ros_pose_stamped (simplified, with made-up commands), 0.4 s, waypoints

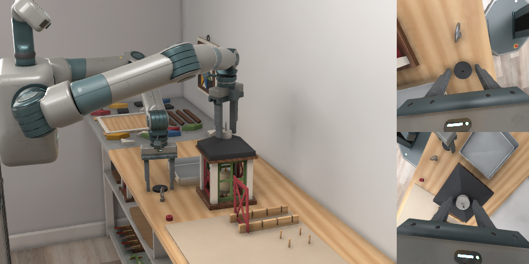R 703 -14 250, 0 0 -100, 86 50 0, 61. L 491 120 12, 0 0 -100, -100 9 0, 76. Base. Camera 89 -1940 918, 25 92 -31, 97 -26 -1
right_pose: {position: {x: 0.7035, y: -0.0138, z: 0.2501}, orientation: {x: -0.499, y: -0.867, z: -0.001, w: 0.000}}
right_gripper: {position: 0.0605}
left_pose: {position: {x: 0.4909, y: 0.1201, z: 0.0124}, orientation: {x: 0.674, y: -0.739, z: 0.001, w: 0.001}}
left_gripper: {position: 0.0763}
base: {forward: 0.0000, left: 0.0000, turn_left: 0.000}

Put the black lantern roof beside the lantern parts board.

right_pose: {position: {x: 0.7036, y: -0.0141, z: 0.2495}, orientation: {x: -0.499, y: -0.867, z: -0.001, w: 0.000}}
right_gripper: {position: 0.0294}
left_pose: {position: {x: 0.4912, y: 0.1203, z: 0.0133}, orientation: {x: 0.675, y: -0.738, z: 0.003, w: -0.001}}
base: {forward: -0.0004, left: 0.0000, turn_left: 0.000}
